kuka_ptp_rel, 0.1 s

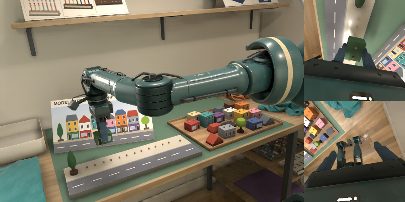R joints 136 66 -107 117 122 -98 60, 346 -262 1098, 1 12 -99, -12 -99 -12, 110. L joints 100 104 -98 77 87 -92 -102, 253 688 909, -1 0 -100, 97 26 -1, 43. Torso joints 349. Base. Camera -555 619 1290, 94 -13 -32, -16 -98 -7

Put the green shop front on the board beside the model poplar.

L: PTP_REL {A1 -0.18, A2 -0.82, A3 -3.52, A4 -3.04, A5 1.61, A6 3.47, A7 -2.17}
L: GRIP(32.8)
